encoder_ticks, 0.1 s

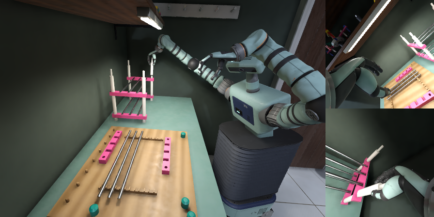R joints 131 75 -69 43 103 -115 68, 665 -511 313, 0 0 -100, 77 -64 0, 15, tips 12 25 105, 19 52 106, 3 53 107. L joints 142 83 -63 111 114 -101 86, 537 170 385, 41 -8 -91, -89 16 -42, 43, tips 9 -11 104, 18 -67 106, 4 -67 105. Torso joints 73. Base. Camera 833 730 512, -19 -88 -42, -98 20 4
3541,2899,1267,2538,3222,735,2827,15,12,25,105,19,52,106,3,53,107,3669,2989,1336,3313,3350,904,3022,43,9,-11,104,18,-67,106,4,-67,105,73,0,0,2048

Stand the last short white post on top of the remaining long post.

3537,2901,1260,2558,3214,729,2835,1,12,35,102,18,48,105,3,49,106,3669,2990,1336,3313,3350,905,3021,43,9,-11,104,18,-66,106,3,-66,106,73,0,0,2048
